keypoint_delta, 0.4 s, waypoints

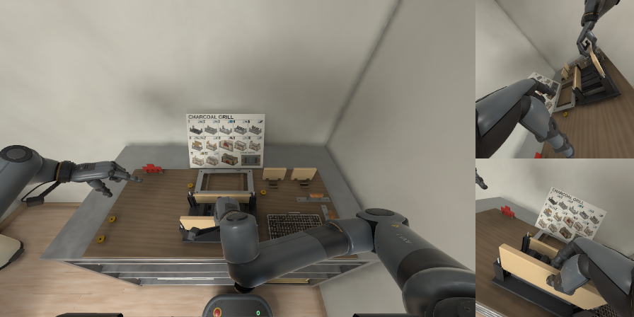R -64 507 226, -27 96 3, 2 -3 100, 8, tips 17 33 123, 24 57 125, 6 58 124, -14 43 56. L -402 464 327, 29 95 14, -86 32 -40, 71, tips 17 13 122, 29 -105 124, 6 -44 75, -13 -40 66. Base. Head 0 45. Camera 694, 0 71 71, 100 0 0

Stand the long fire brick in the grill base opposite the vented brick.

R500513499500499508499499493t507532485i498478489m500484492r500500500 L501500500502498501494502498t500499500i500500500m500500500r500500500 B500500500 E500501
